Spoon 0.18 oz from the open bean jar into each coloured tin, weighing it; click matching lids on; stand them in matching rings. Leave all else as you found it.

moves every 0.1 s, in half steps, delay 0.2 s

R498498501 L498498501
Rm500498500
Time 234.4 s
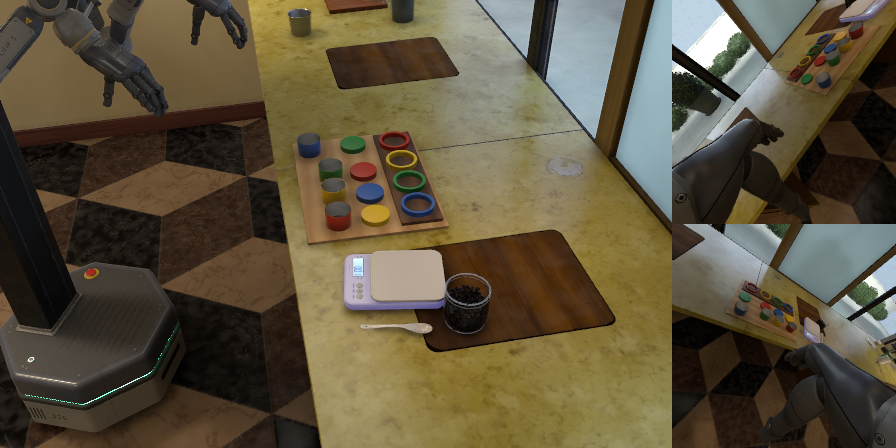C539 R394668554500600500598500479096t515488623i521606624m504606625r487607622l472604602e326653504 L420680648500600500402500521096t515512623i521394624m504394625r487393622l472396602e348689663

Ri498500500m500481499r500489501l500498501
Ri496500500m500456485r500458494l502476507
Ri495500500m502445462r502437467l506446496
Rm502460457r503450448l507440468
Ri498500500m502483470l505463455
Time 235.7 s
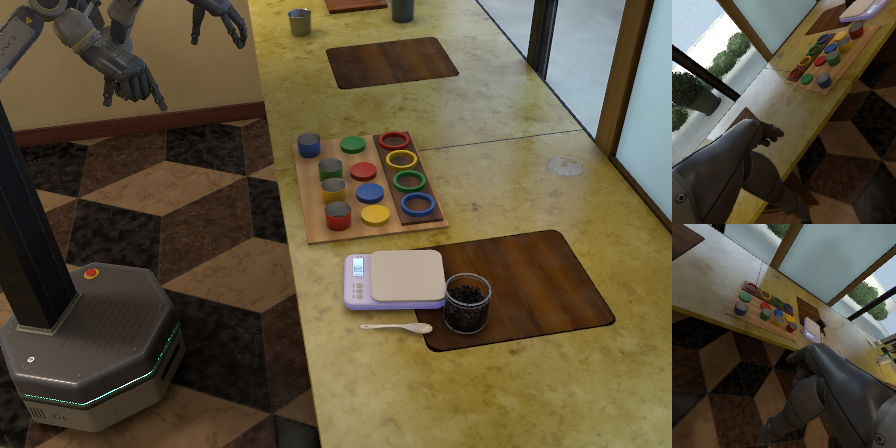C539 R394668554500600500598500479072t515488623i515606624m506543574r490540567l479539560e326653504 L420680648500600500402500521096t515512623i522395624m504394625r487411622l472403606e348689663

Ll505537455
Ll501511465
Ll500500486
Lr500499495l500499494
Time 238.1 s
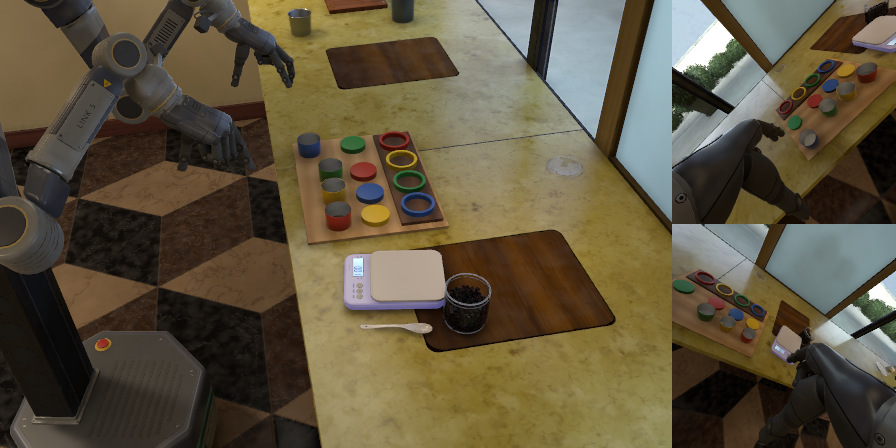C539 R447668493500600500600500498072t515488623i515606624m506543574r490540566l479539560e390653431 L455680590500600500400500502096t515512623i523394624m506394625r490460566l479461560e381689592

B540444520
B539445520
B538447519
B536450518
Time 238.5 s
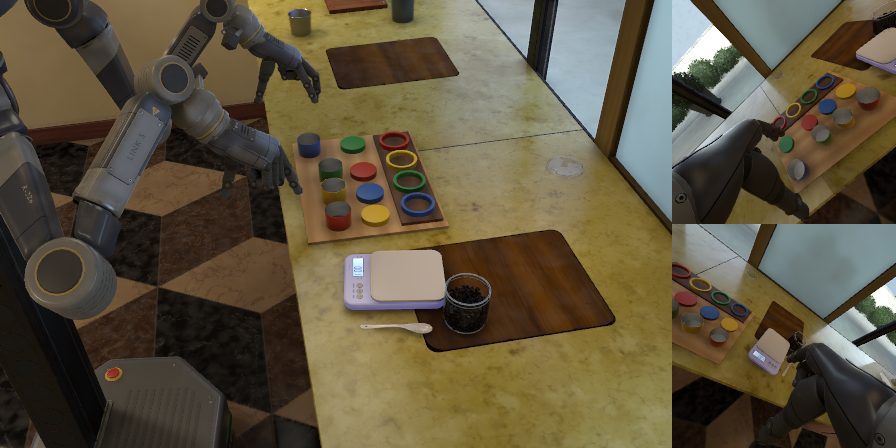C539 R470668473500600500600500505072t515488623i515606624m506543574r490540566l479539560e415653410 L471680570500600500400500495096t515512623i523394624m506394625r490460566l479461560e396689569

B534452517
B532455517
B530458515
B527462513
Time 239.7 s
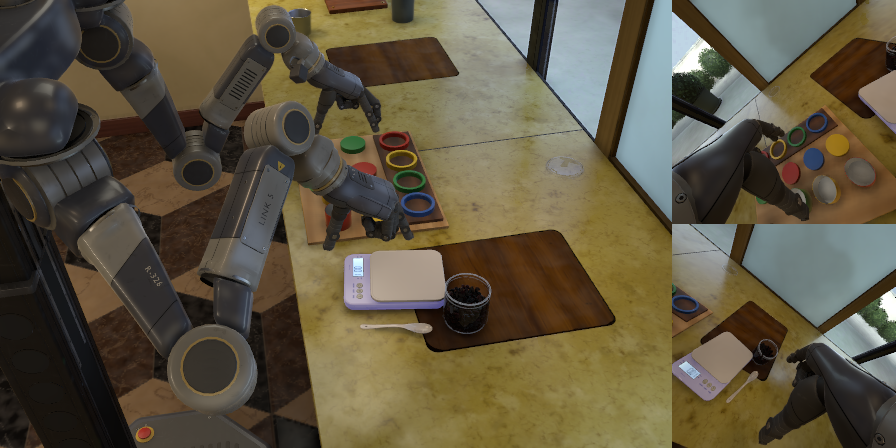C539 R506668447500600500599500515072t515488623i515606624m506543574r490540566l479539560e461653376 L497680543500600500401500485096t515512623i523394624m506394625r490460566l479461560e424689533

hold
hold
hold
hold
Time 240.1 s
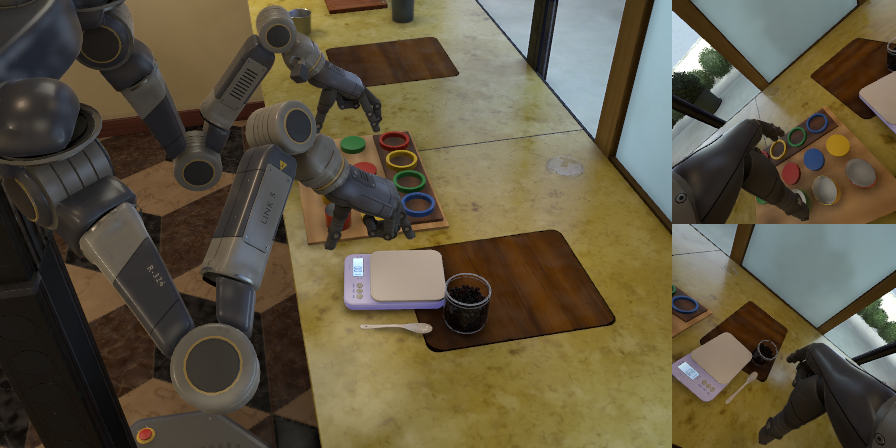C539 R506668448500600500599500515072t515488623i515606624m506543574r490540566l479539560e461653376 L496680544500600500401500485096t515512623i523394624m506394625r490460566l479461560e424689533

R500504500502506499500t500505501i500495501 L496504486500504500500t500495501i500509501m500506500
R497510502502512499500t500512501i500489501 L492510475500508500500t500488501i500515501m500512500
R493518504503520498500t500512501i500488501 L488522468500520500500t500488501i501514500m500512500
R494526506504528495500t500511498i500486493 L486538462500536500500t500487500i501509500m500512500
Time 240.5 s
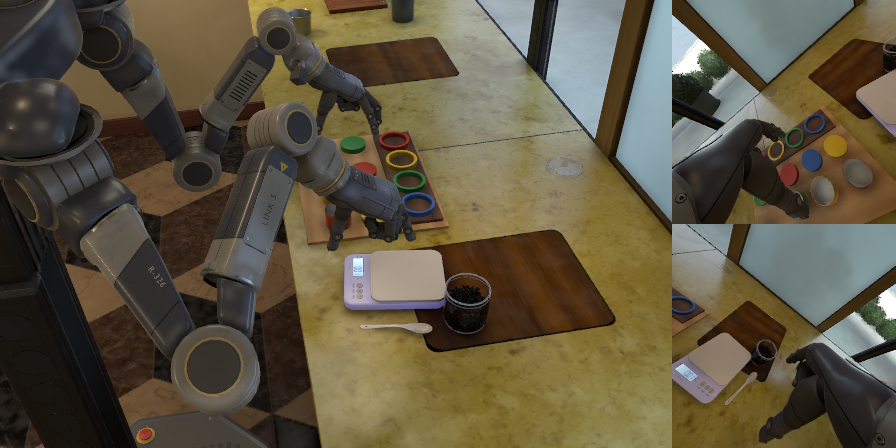C539 R506669447500600501599500511063t515494624i515599625m506543574r490540566l479539560e461654377 L496682541500600500401500488090t515506624i523404626m506400625r490460566l479461560e422689532

R495530508504534495500t500510493i500487487 L489552462500546500500t500495500m500505500
R497532507505536497500t500513485i500488484 L489560467500552500500t500495500m500505500
R497534507505536497500t501511485i501490489e503520521 L490562468499554498500t500496500i500502500m500501500
R494534506505534497500t501511489i501490495 L490560468499552498500t500489500i499505500m500505500r500500498l500500498
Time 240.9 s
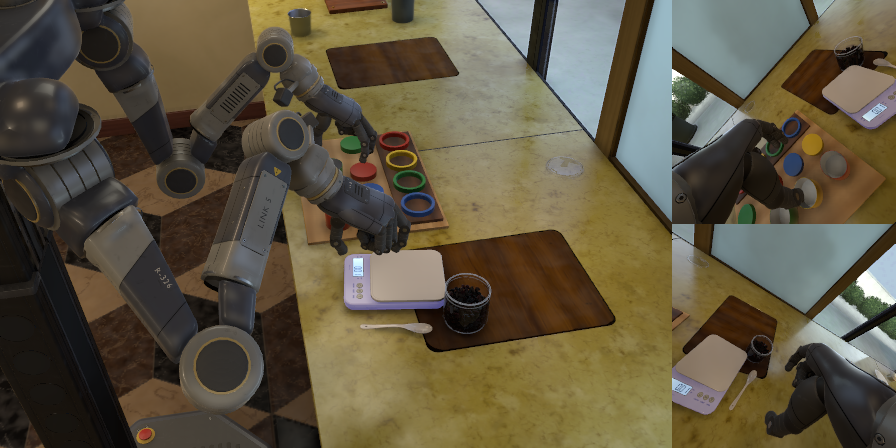C539 R506677449504600505598497483034t516512614i516579610m506543574r490540566l479539560e461660381 L494694532499600501404499526068t515495624i524413626m506411625r490460566l479461560e414692530

R494532506504534495500t501511495i501490499 L490550464500546500500t500497500i499502500m500502500r500500499l501500500
R496532505504536495500t501510498i501495500 L489540462500536500500t500502500i500499500r500500501
R496532505507536496500t501509500i501495500 L489524467499522498500r500500501l500500501
R495534508507536496500t500499500i501498499 L490510476
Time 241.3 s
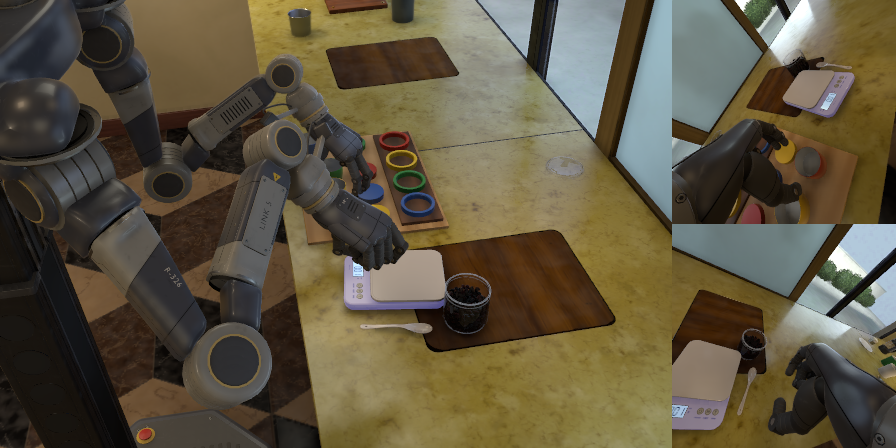C539 R505684450508599507591495460017t517524606i517569608m506543574r490540566l479539560e461665387 L492704525500600501415500553061t515490624i523415626m506414625r490460566l479461559e408693529

R495534508504536495500t500501499i501492497m500500498r500501498l500500498 L494502487500502500500i500499500
R494532506505534497500t500500499i500498500m501500500r500501500l501500500e501516529
R495532508505534497500t500503500m500500501e525482511
R497532507505536497500t500502500i500498501m500500501r500500501e551444500
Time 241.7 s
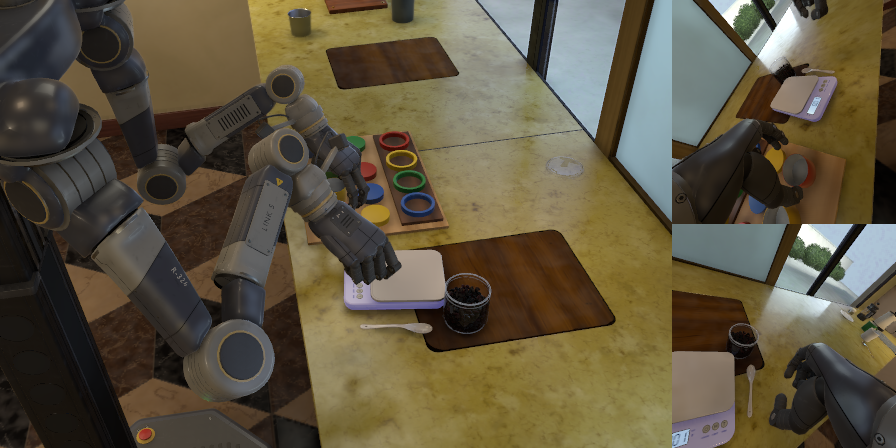C539 R505692452514599509575496433012t517527606i518564607m507543573r490541566l479539559e460670394 L491706521500600500418500557064t515493624i524414625m506414625r490460566l478461560e407693529

R498532504507536496500t501508497i502491496m500500498r500500498l500500498e558434503
R496532505507536496500t500501500i500499500m500501500r500499500l499500500e548448513
R495532508505536497500i499504501m500500501e535466523
R495532508505536497500l500500501e525478527
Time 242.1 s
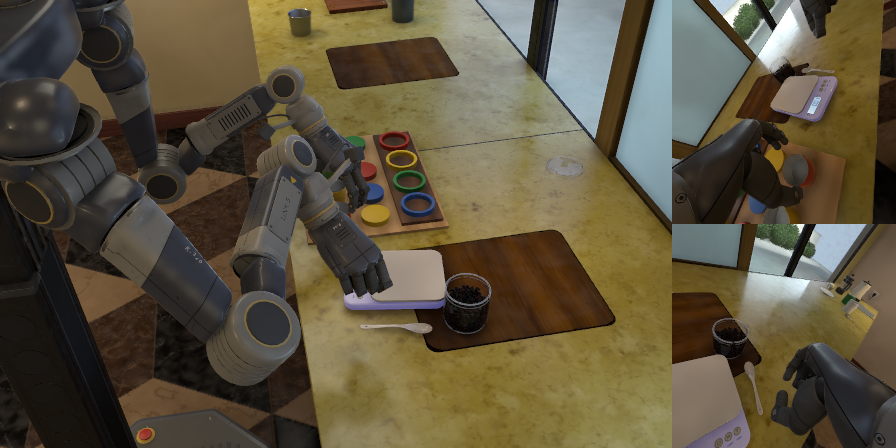C539 R505700453519598508553497415006t517531605i519560606m506544573r490540565l478539559e470659395 L492706522500600500418500557065t515493624i524414625m506414625r490460566l478461560e407693529

R494532506507536496500t500499501e518488526
R496532505507534496500e511498526
R498536504505528497500e500512523
R498540504503520498500e492522519
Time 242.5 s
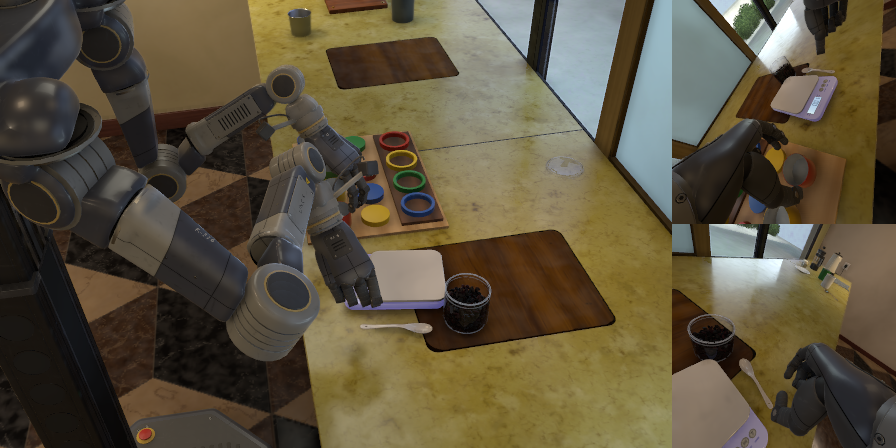C539 R504706454524597507532499405009t517529606i518565607m506543574r490540566l479539560e475656401 L491706522500600500418500557065t515493624i524414625m506414625r490460566l478461560e407693529

R497542502502510499500e491520512
R497542502500504500500 L497498499
R498532501
R497520499
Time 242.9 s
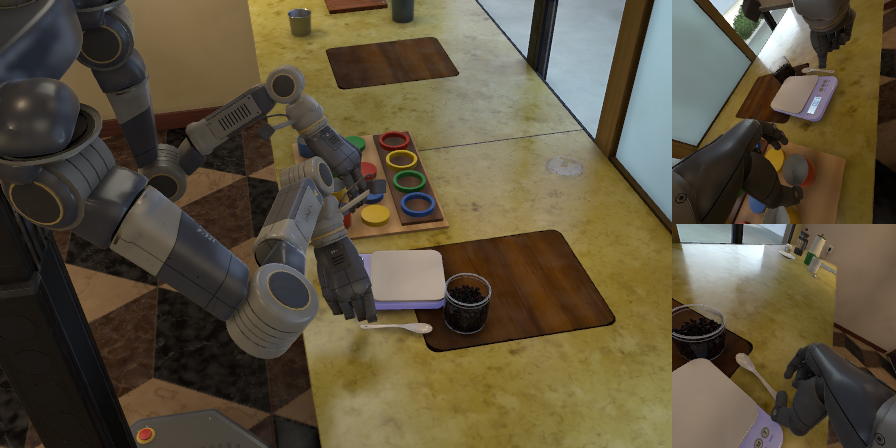C539 R504717455525597505522500402009t517529606i518565607m506543574r490540566l479539560e473660404 L491705522500600500418500557065t515493624i524414625m506414625r490460566l478461560e407693529

R497510499
hold
hold
hold
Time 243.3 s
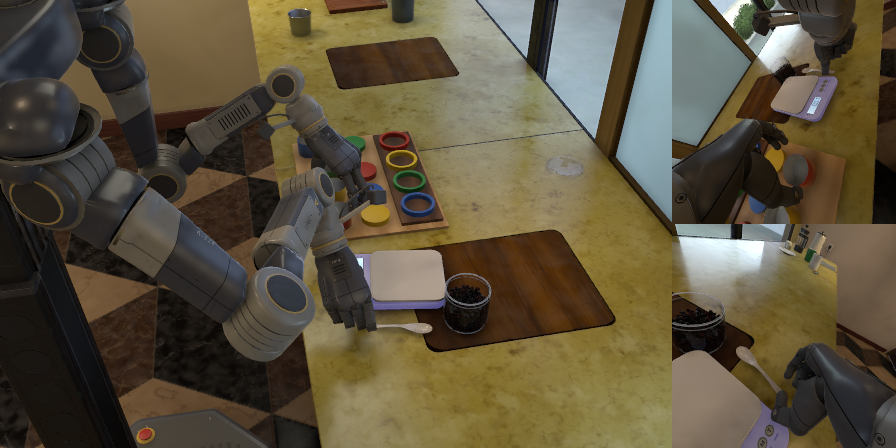C539 R504719455525597506522500402009t517529606i518565607m506543574r490540566l479539560e472662405 L491705522500600500418500557065t515493624i524414625m506414625r490460566l478461560e407693529

hold
hold
R497496499 L497498499
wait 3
R499498498t499491501i499508500
R502498496t498483504i498517504
R505498492t497484511i497522516
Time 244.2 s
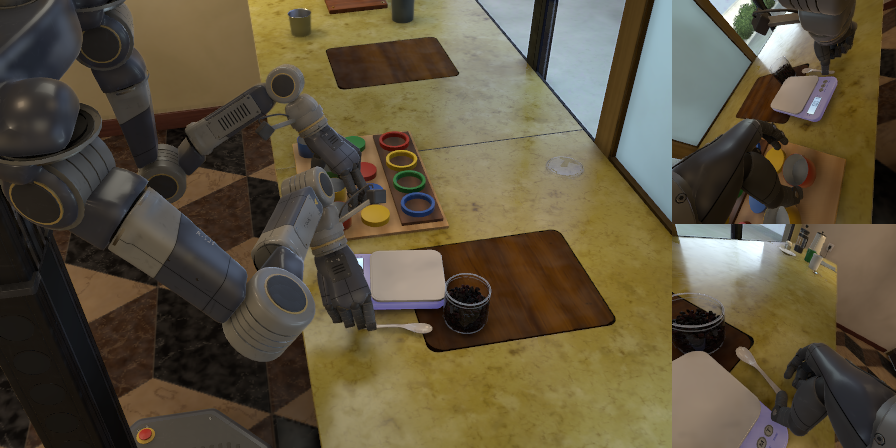C539 R504719455525597506522500402012t517527607i517566607m506543574r490540566l479539560e472661404 L491705522500600500418500557065t515493624i524414625m506414625r490460566l478461560e407693529

R507496489t499480516i499524517
R507496489t501483512
R508496490t498486506
R510498489t499490501
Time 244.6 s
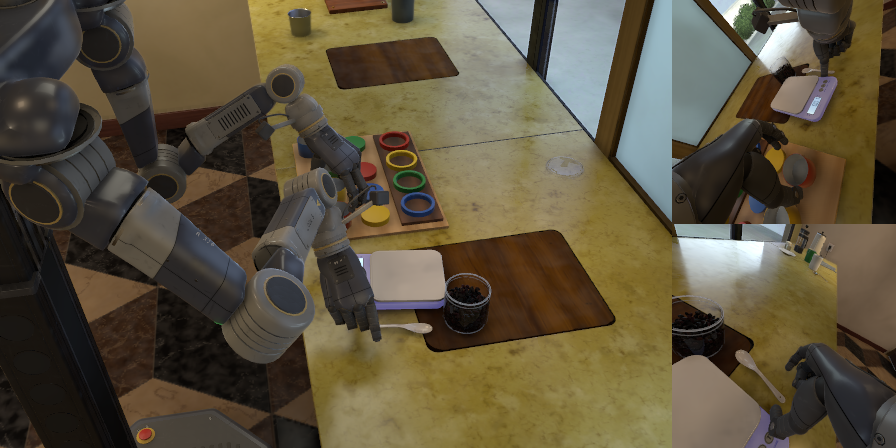C539 R506718453525597505522500402046t515508622i515594625m506543574r490540566l479539560e472661402 L491705522500600500418500557065t515493624i524414625m506414625r490460566l478461560e407693529

R510496489t500493500
R508496490t502496500
R507496491t502500500
R505496490t501502500
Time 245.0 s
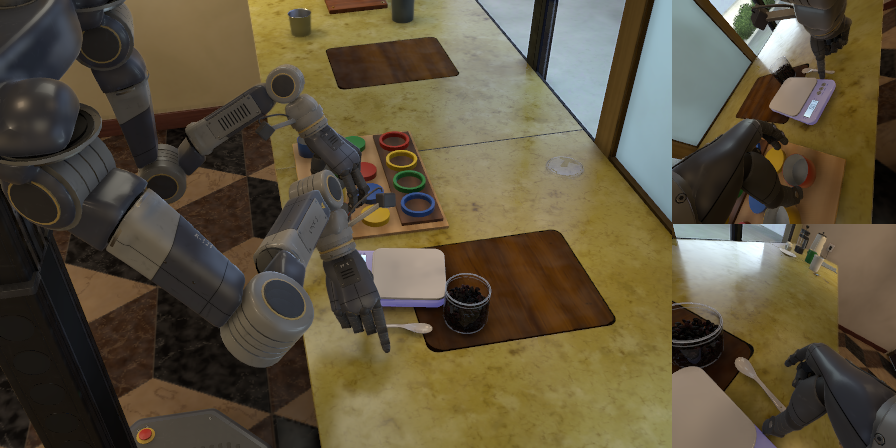C539 R509717450525597506522500403061t514494624i515597626m506543574r490540566l479539560e472660401 L491705522500600500418500557065t515493624i524414625m506414625r490460566l478461560e407693529

R505496492e503490493
R504498495
R504498495
R503498493
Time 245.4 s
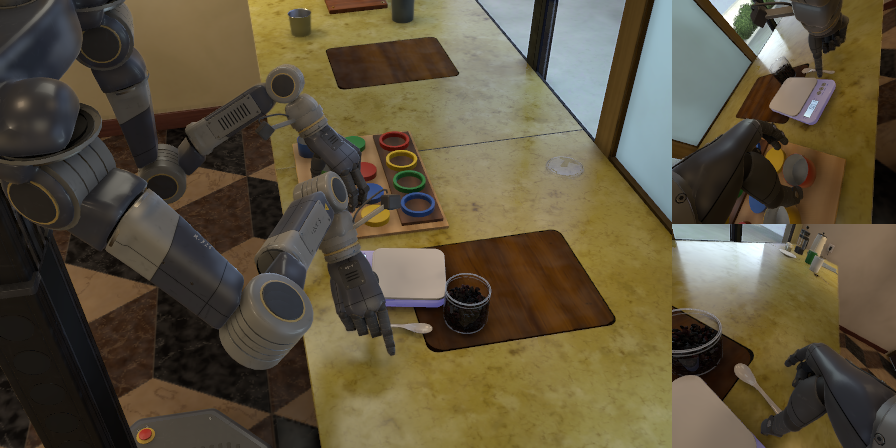C539 R510717449525597506522500402059t516496624i515597626m506543574r490540566l479539560e472659399 L491705521500600500418500557065t515493624i524414625m506414625r490460566l478461560e407693529

R503496493
R503496493
R503496493
R501498495
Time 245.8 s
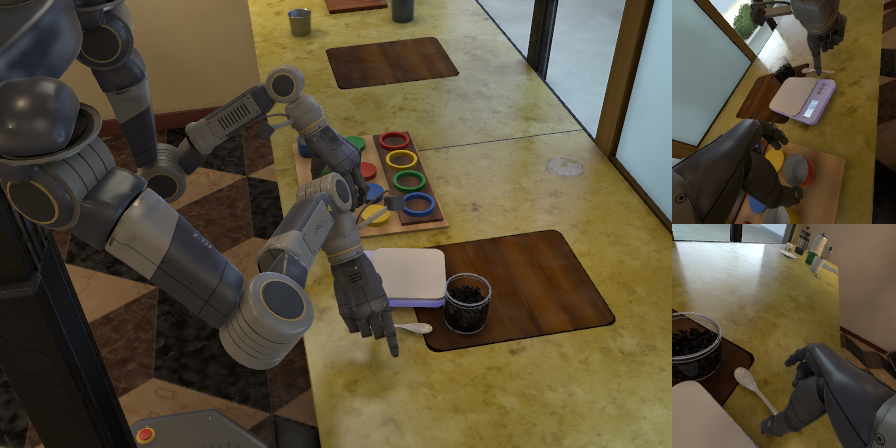C539 R511717447525597506522500403059t516496624i515597626m506543574r490540566l479539560e472658398 L491705522500600500418500557065t515493624i524414625m506414625r490460566l478461560e407693529

R502498496
R502498496
hold
hold
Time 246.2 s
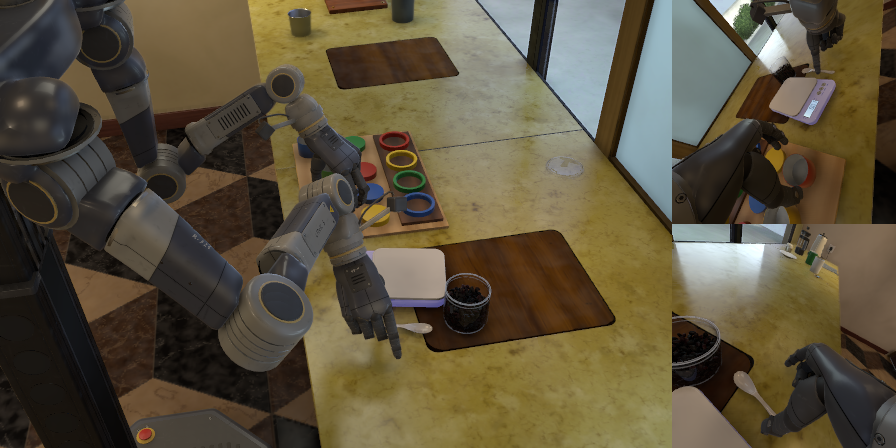C539 R512716446525597506522500402059t516496624i515597626m506543574r490540566l479539560e472658398 L491705522500600500418500557065t515493624i524414625m506414625r490460566l478461560e407693529

hold
R497502499
R497506499
R498512497
R500516496
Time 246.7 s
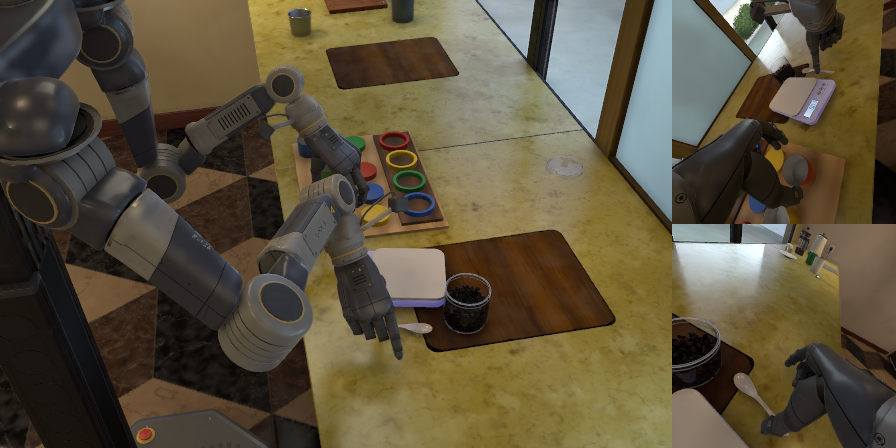C539 R512717446525597506522500402059t516496624i515597626m506543574r490540566l479539560e472658397 L491705522500600500418500557065t515493624i524414625m506414625r490460566l478461560e407693529

R498514492
R497508488
R498502485
R498500485
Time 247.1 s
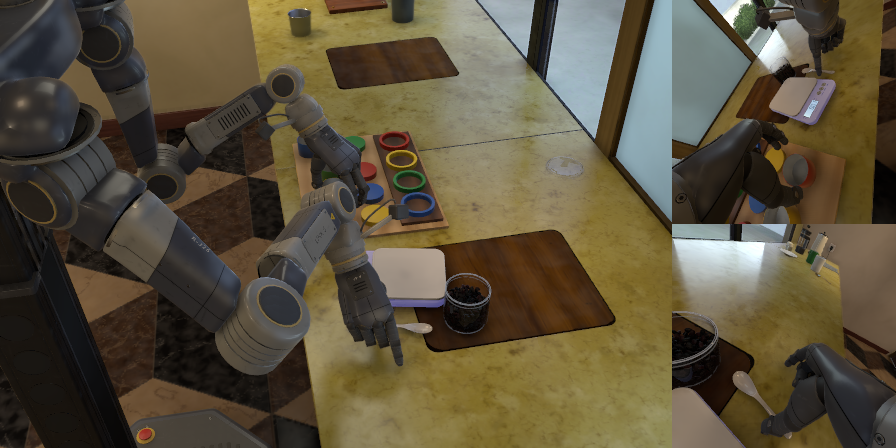C539 R512720444525597506522500402059t516496624i515597626m506543574r490540566l479539560e470659396 L491705522500600500418500557065t515493624i524414625m506414625r490460566l478461560e407693529

R496498486e499494487
R497496488e502492487
R499490491
R498484497
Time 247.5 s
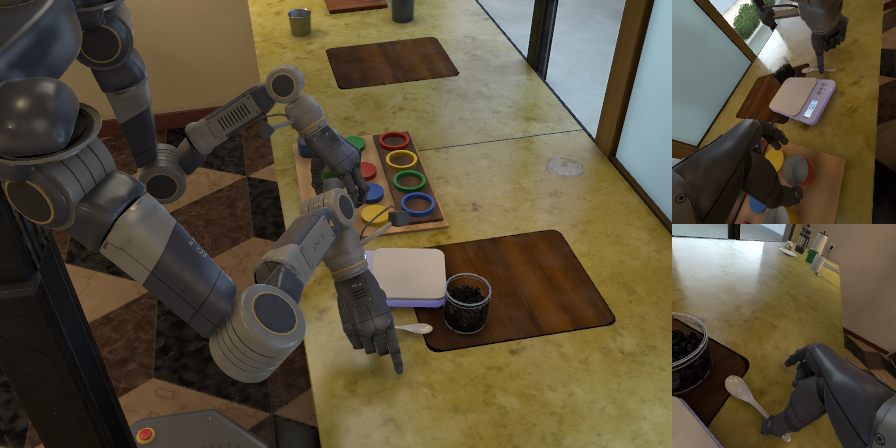C539 R512720441525597506522500402059t516496624i515597626m506543574r490540566l479539560e470658393 L491705521500600500418500557065t515493624i524414625m506414625r490460566l478461560e407693529

R497484499
R498488501
hold
hold
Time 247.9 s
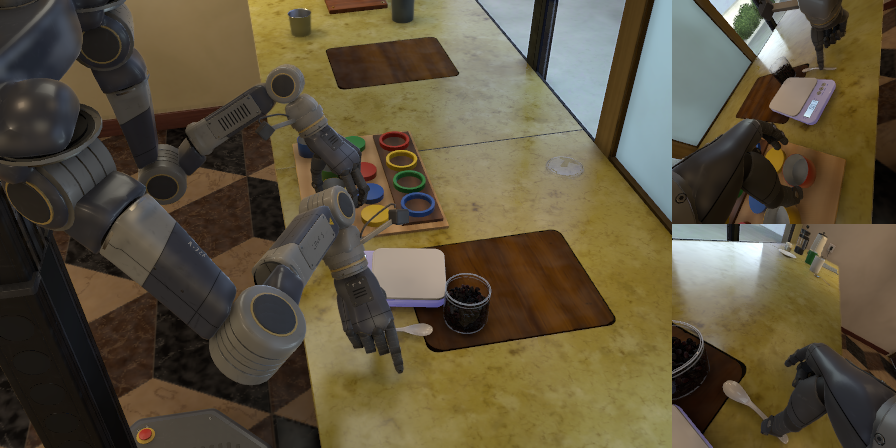C539 R512717441525597506522500402059t516496624i515597626m506543574r490540566l479539560e470657393 L491705521500600500418500557065t515493624i524414625m506414625r490460566l478461560e407693529

hold
Rt500505500i500496500
R497498502502498499500
R494498506t499505500i499496500
R494498506500496500500t499504499i499497499
R492498507t500505496i500497498
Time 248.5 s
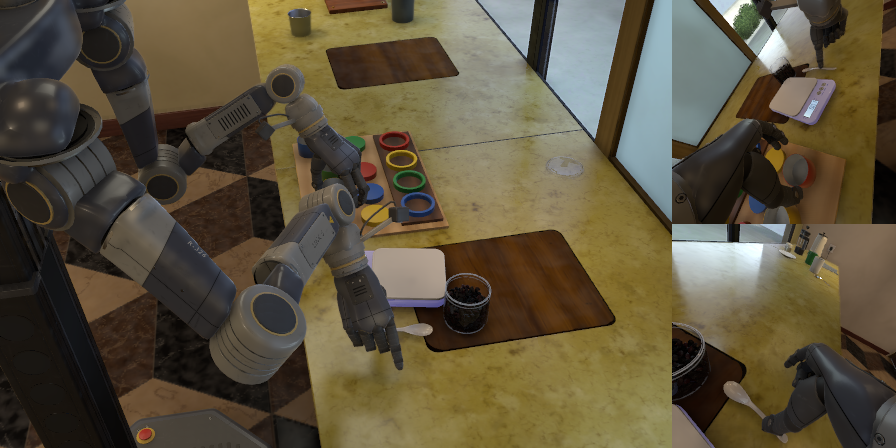C539 R512717441525597507523501403052t515501625i515593626m506543574r490540566l479539560e470658393 L491705521500600500418500557065t515493624i524414625m506414625r490460566l478461560e407693529

R492498507499496498500t500505494i500496496
R492500507499494498500t500504493i500495492
R492500507t500503494i500495492
R492498507500496500500t500505491i500496493
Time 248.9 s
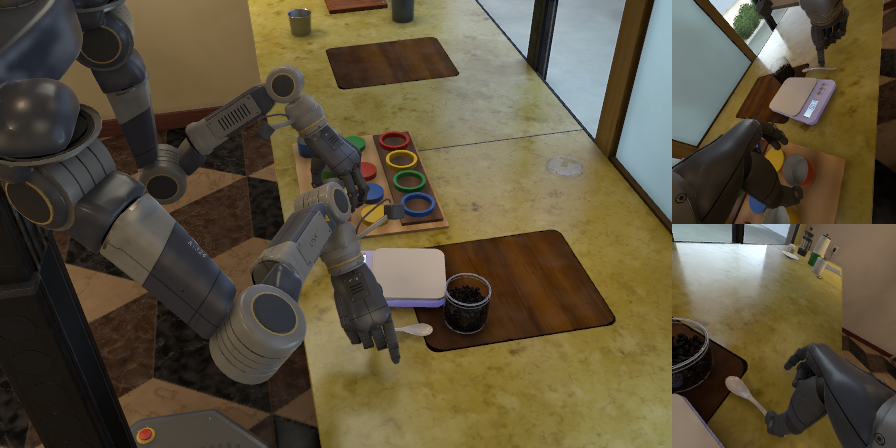C539 R511717443525596507527500404042t515508619i515586621m506543574r490540566l479539560e470658393 L491705522500600500418500557065t515493624i524414625m506414625r490460566l478461560e407693529

R493498509500496500500t500506491i500496492
R493498509500496500500t501505493i501496493
R492498507500496500500t501505496i501496494
R492498507500496500500t501505498i501495497
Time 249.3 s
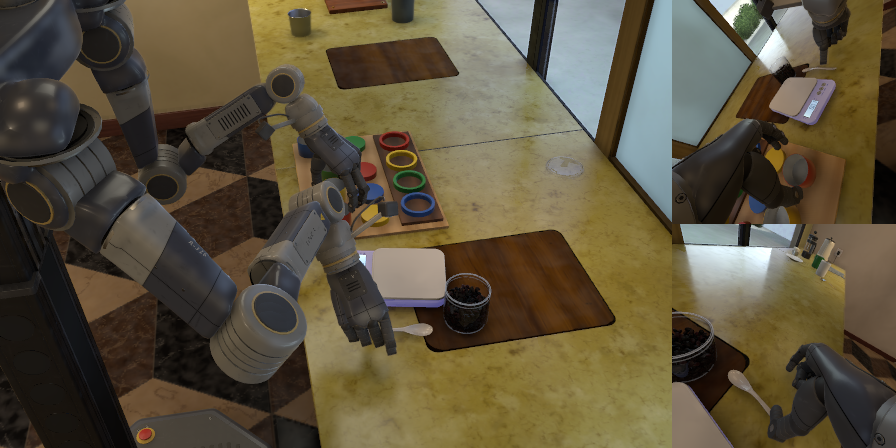C539 R510717445525597508529500404032t516515608i515580610m506543574r490540566l479539560e470658394 L491705521500600500418500557065t515493624i524414625m506414625r490460566l478461560e407693529

R492500507500496500500
R492500507500494500500t500505499i500495500
R492500507t500504500i500495501
R494502506500498500500i500495500e505496504
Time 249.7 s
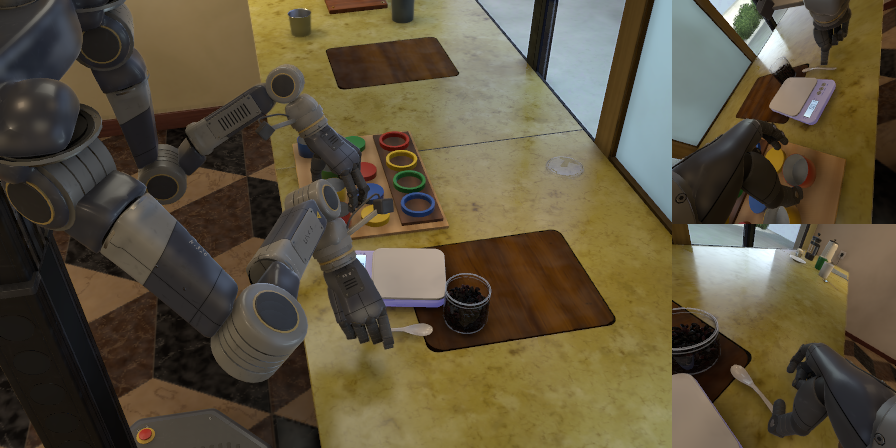C539 R509717446525597508533500406024t517520606i516574607m506543574r490540566l479539560e470658394 L491705521500600500418500557065t515493624i524414625m506414625r490460566l478461560e407693529

R492504507i501495500
R494504506i501495500
R494506506t501503500i501495500
R493506509t501504500i501495500
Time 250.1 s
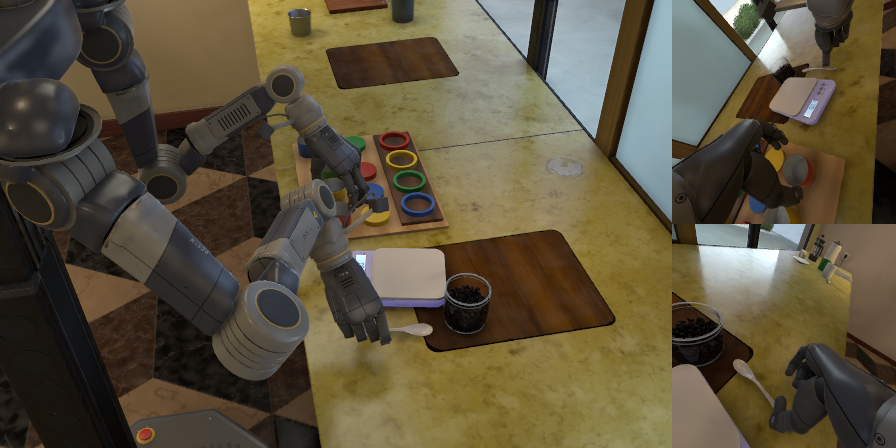C539 R508718447524597509534500406018t517523607i517569608m506543574r490540566l479539560e471658395 L491705521500600500418500557065t515493624i524414625m506414625r490460566l478461560e407693529

R493506509i500495500
R492506507t500504500i500495500
R492506507t500503500i500495500
R494506506t500503500i501495500
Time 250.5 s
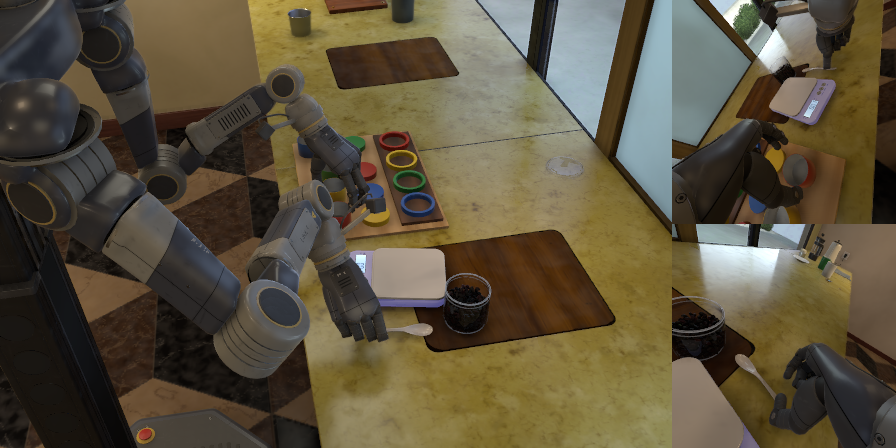C539 R506719449524597509534500406010t517527607i518562608m506543574r490540566l479539560e471659396 L491705522500600500418500557065t515493624i524414625m506414625r490460566l478461560e407693529

R494506506t500504500i501495500
R494506506t500504500i500495500
R492506507t500504500i500495500
R494508506t500504500i500495500
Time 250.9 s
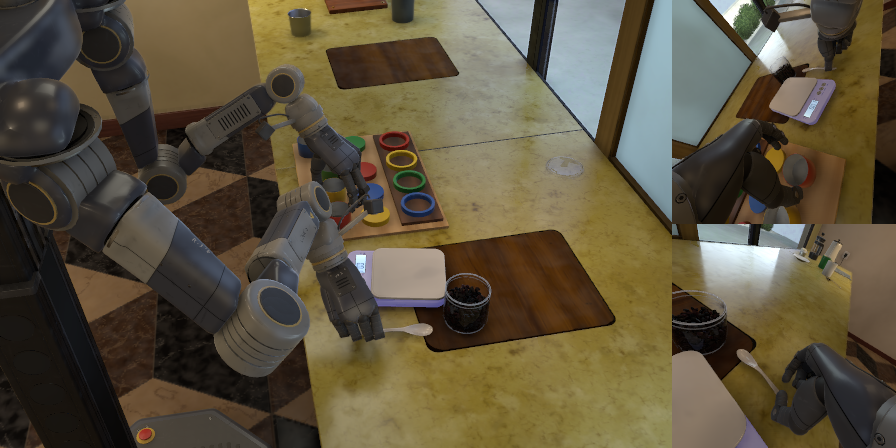C539 R506721451524597509534500406002t517532607i519556608m506543574r490540566l479539560e471660398 L491705522500600500418500557065t515493624i524414625m506414625r490460566l478461560e407693529

R495512503t500504500
R497512502t500504499
R498510501t500504499
R499502498t500504500
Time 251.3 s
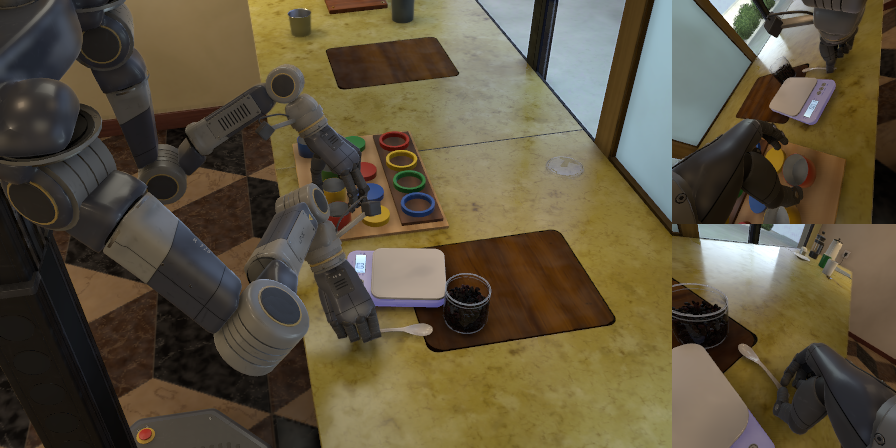C539 R505723452524597509534500406000t517536607i519551608m506543574r490540566l479539560e470662399 L491705522500600500418500557065t515493624i524414625m506414625r490460566l478461560e407693529

R497492499t500504500
R497486499t500505500e506490499
R497488499t501502498i501497498m500500499r500501499l500500499
R500492500t501502498m500500497r500500498l500500498
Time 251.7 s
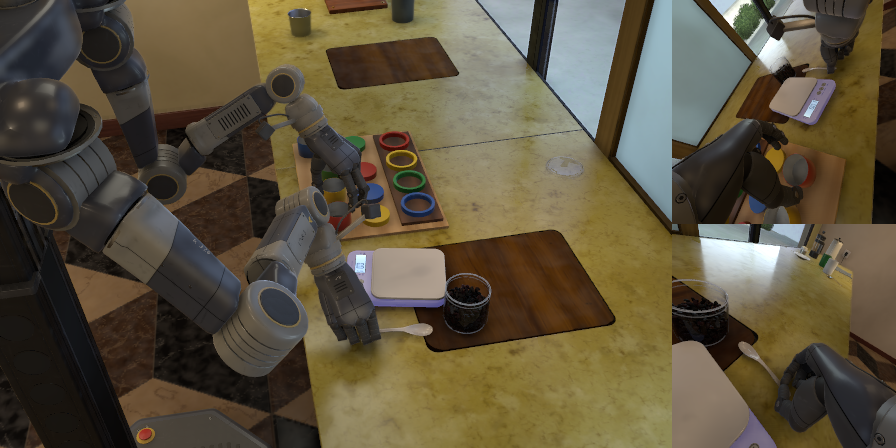C539 R505723452524597509534500406000t517540607i519552609m506543574r490540566l479539560e470661399 L491705522500600500418500557065t515493624i524414625m506414625r490460566l478461560e407693529

Rr500500497l501500497
Rm500500497r500500497
Rt500502499m500500497l500501498
hold
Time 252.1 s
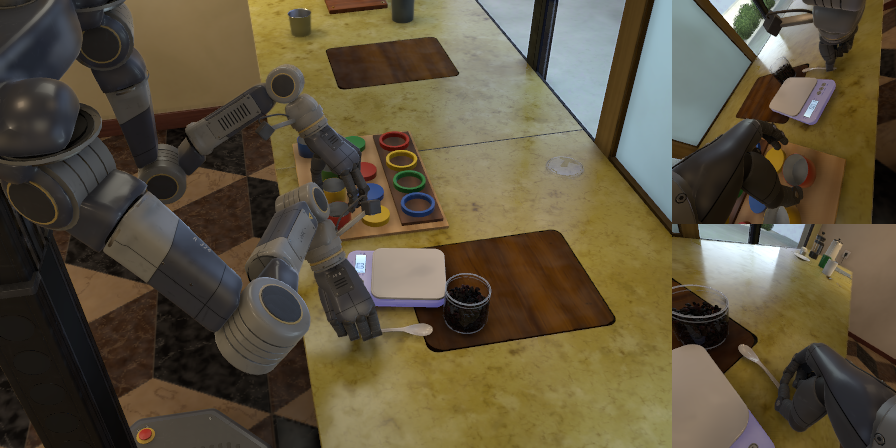C539 R505722452524597509534500406000t518540606i520551608m506543572r490540564l479539557e471661399 L491705522500600500418500557065t515493624i524414625m506414625r490460566l478461560e407693529

R497498499t500499499i500501499m499500500l500501500
Rt500493500i499509500m500500503r500500502l500500502
Rt500490500i498513500m500500502l501499503
Rt500491501i498511500m500500502r500500502
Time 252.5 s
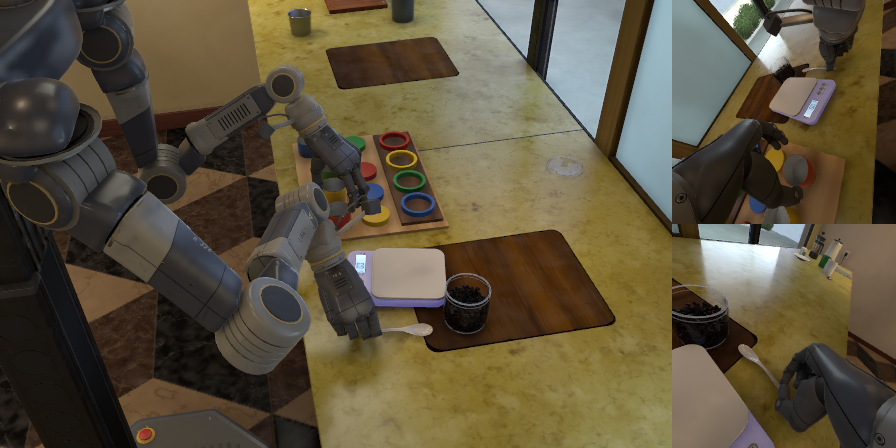C539 R505722452524597509534500406000t517538606i519554608m506543570r490540563l479540556e471661399 L491705522500600500418500557065t515493624i524414625m506414625r490460566l478461560e407693529

Rm500500502r500500502l500500502
Rt500498500l500500501
Rm500500502
hold
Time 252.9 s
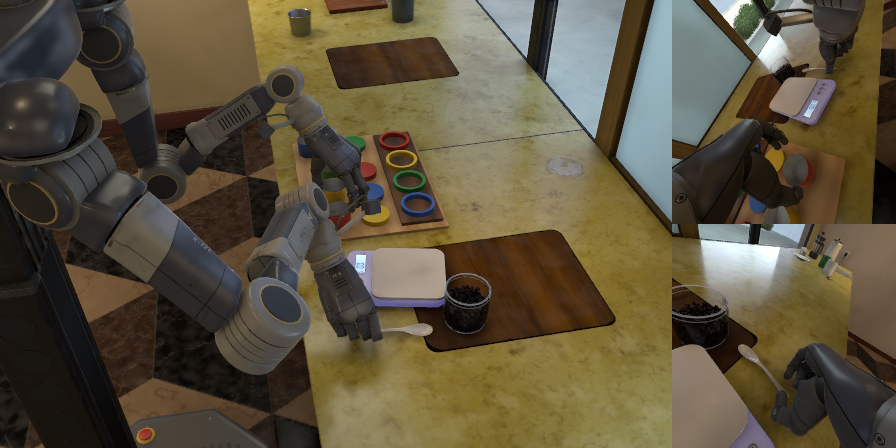C539 R505722452524597509534500406010t517529606i518565608m506543574r490540566l479539559e471661399 L491705522500600500418500557065t515493624i524414625m506414625r490460566l478461560e407693529

R497496499
hold
R498494501
R498494501
hold
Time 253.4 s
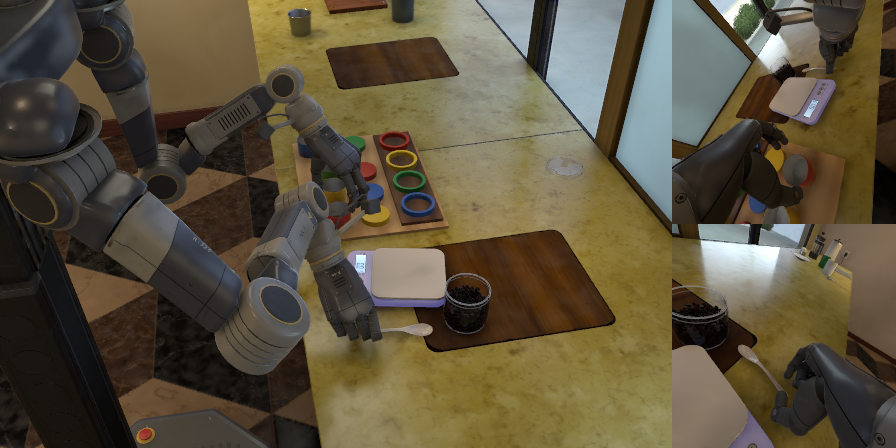C539 R505721452524597509534500406010t517529606i518565608m506543574r490540566l479539559e471660399 L491705522500600500418500557065t515493624i524414625m506414625r490460566l478461560e407693529

R497498499
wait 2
Rt500504500i500496500
Rt500505500i501495500
Ri501495500
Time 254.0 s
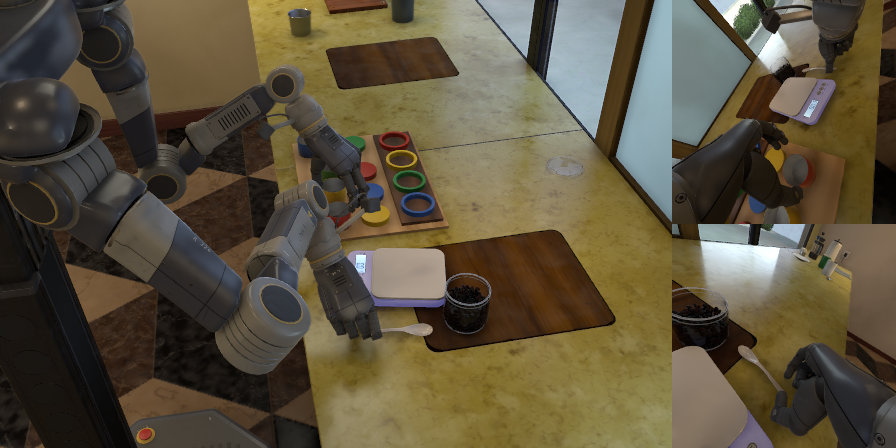C539 R505721452524597509534500406009t517530606i518564608m506543574r490540566l479539559e471660399 L491705522500600500418500557065t515493624i524414625m506414625r490460566l478461560e407693529

Ri501495500
Rt500501500i500495500
Rt500501500i500495500
Rt500502500i500495500
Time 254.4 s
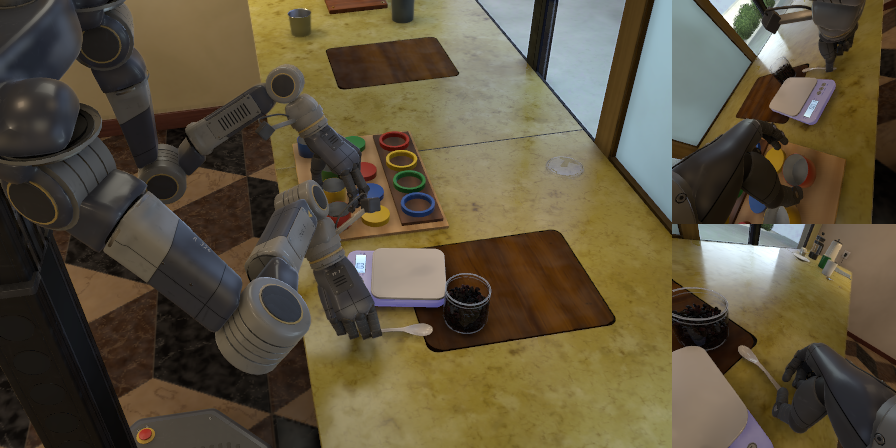C539 R505721452524597509534500406001t517534606i519558608m506543574r490540566l479539559e471660399 L491705522500600500418500557065t515493624i524414625m506414625r490460566l478461560e407693529

Rt500503500i501495500
Rt500503500
Rt500503500
Rt500504500
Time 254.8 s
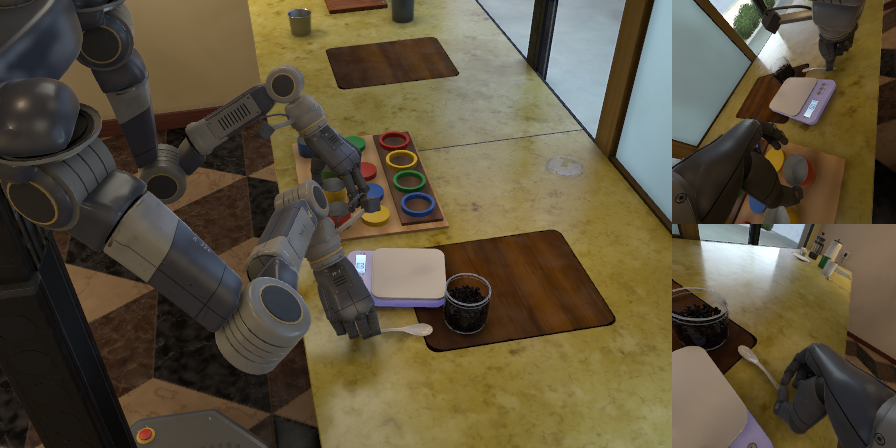C539 R505721452524597509534500406000t518537606i519552608m506543574r490540566l479539559e471660399 L491705522500600500418500557065t515493624i524414625m506414625r490460566l478461560e407693529

R497500499t500504500
R497502499t500505500
R498504501t500501498i500497498m500500499
R498504501t500502498i500496498m500500497r500500498l500500498
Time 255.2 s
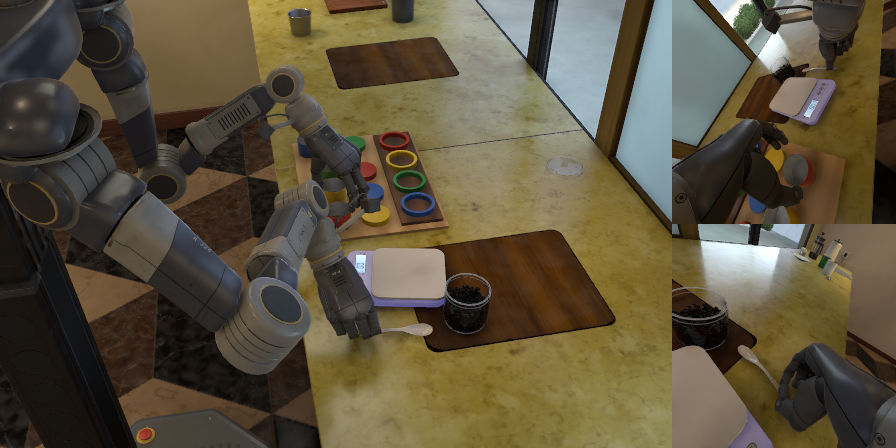C539 R505721452524597509534500406000t517541607i519552609m506543574r490540566l479539559e471660399 L491705522500600500418500557065t515493624i524414625m506414625r490460566l478461560e407693529

Rr500500497
R497502499500498500500t501502499m500500497l500500497
R497504499m500500497r500500498
R497506499r499501498l500501498
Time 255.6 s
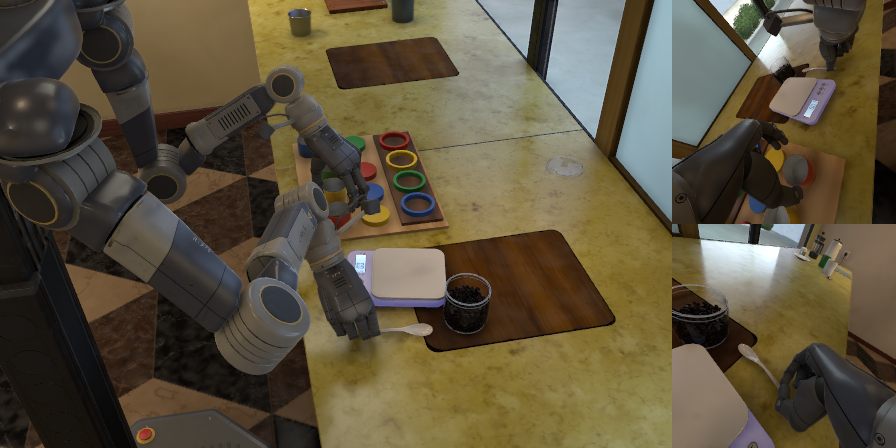C539 R505722452524597509534500406000t517540606i519551608m506543571r491540563l479539557e470661399 L491705522500600500418500557065t515493624i524414625m506414625r490460566l478461560e407693529

R498510501m500501498
R498512501r500501499
R497510499i500498499
R497506499
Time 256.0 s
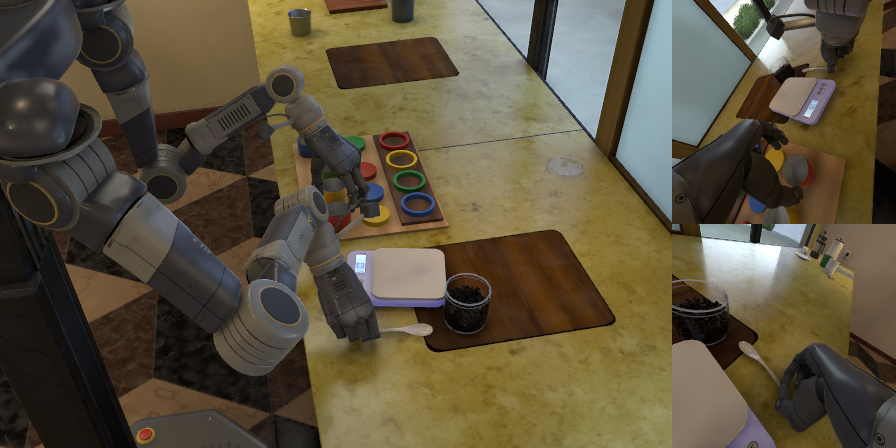C539 R505724452524597509535500406000t518540606i519551608m506544568r490541561l478540555e470662399 L491705522500600500418500557065t515493624i524414625m506414625r490460566l478461560e407693529

Rt500502499
Rt501504498i501496498
Rt501507497i501494497m500500498r500501498l501500498
Rm500500497r500500497l501501498
Rm500500497r500500497l500501498
R497498499i501495497m500500497r499501497l500501498
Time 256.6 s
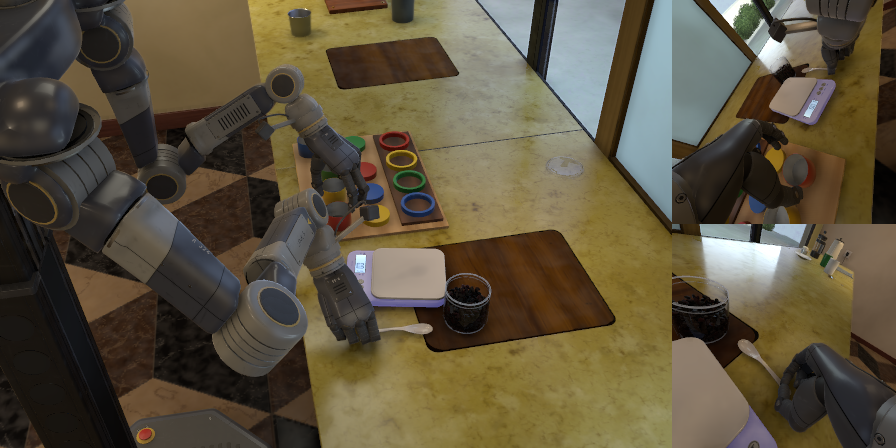C539 R505725452524597509534500406000t518540606i519550608m507544566r490542559l479541554e470662399 L491705522500600500418500557065t515493624i524414625m506414625r490460566l478461560e407693529

R499492498m500501498
R499488498m500501498l500501498
R497490499r500501499
R498494501
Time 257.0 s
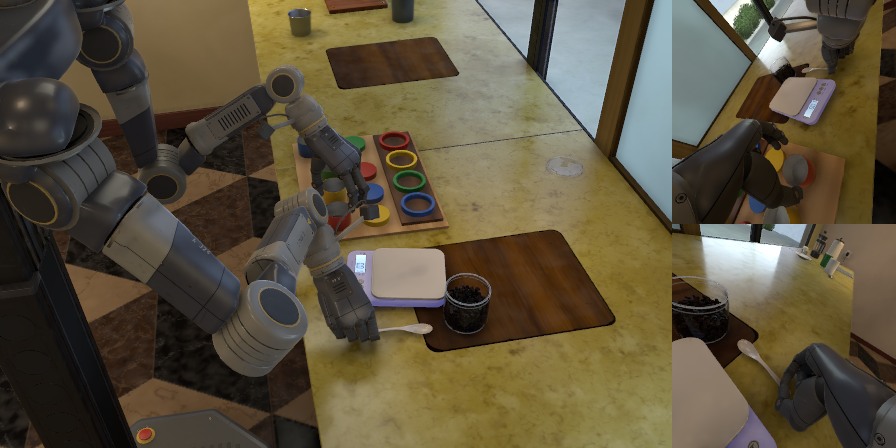C539 R505724452524597509535500406000t518540606i519550608m507545564r490542557l478542552e470662399 L491705522500600500418500557065t515493624i524414625m506414625r490460566l478461560e407693529

R498496501
hold
hold
hold
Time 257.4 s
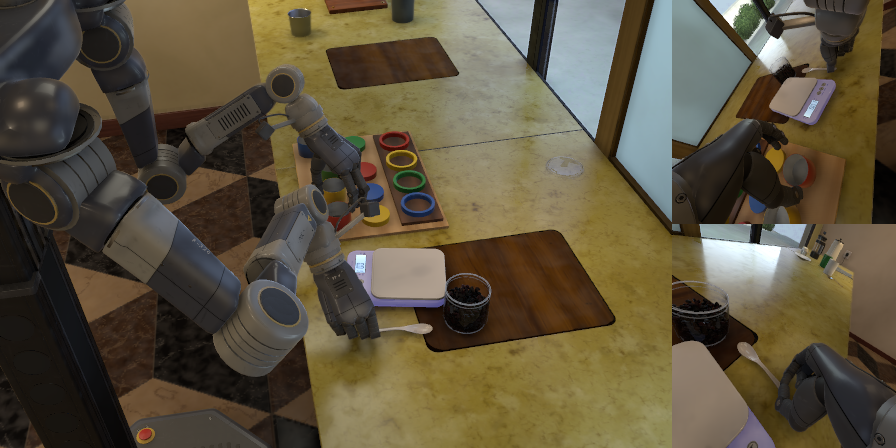C539 R505723452524597509534500406000t518540606i519550608m507545563r490543556l478542551e470661399 L491705522500600500418500557065t515493624i524414625m506414625r490460566l478461560e407693529

Rt500501498i500500498m500500502r500499502l500499501
Rt500494500i499509500m500499507r500496504l501498505
Rt500488501i498514500r500498508l501497506
Rt500489502i498513501m500499508r500499507l501498506
Rt500494501l500499504
Rt500498499m500500504r500500502
